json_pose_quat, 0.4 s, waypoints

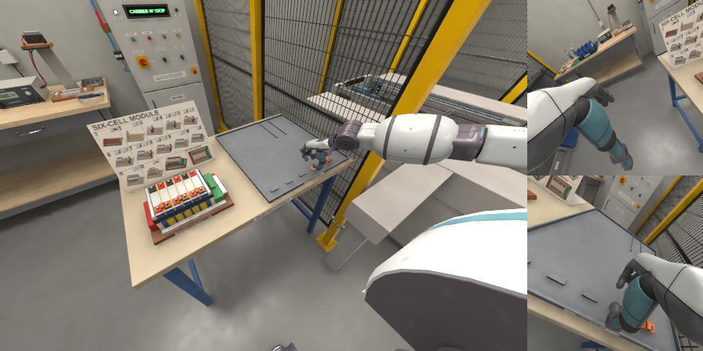R 616 -531 50, 3 -1 -100, 100 8 3, 19, tips 24 30 133, 25 86 135, 9 55 93. L 456 519 330, 1 -1 -100, -94 -34 -1, 119, tips 21 14 152, 30 -130 154, 6 -130 154. Base. Head -28 46. Camera 168 -38 618, 61 -33 -72, -47 -88 0
{"right": {"position": [0.616, -0.531, 0.050], "rotation": [0.012, 0.680, 0.733, 0.007], "gripper": 0.019, "thumb": [0.024, 0.030, 0.133], "index": [0.025, 0.086, 0.135], "middle": [0.009, 0.055, 0.093]}, "left": {"position": [0.456, 0.519, 0.330], "rotation": [0.000, -0.819, 0.573, -0.004], "gripper": 0.119, "thumb": [0.021, 0.014, 0.152], "index": [0.030, -0.130, 0.154], "middle": [0.006, -0.130, 0.154]}, "base": [0.000, 0.000, 0.000], "head": [-0.488, 0.802]}

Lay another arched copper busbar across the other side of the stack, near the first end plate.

{"right": {"position": [0.614, -0.572, 0.035], "rotation": [0.011, 0.680, 0.733, 0.010], "gripper": 0.020, "middle": [0.009, 0.055, 0.092]}, "left": {"thumb": [0.021, 0.013, 0.152]}}
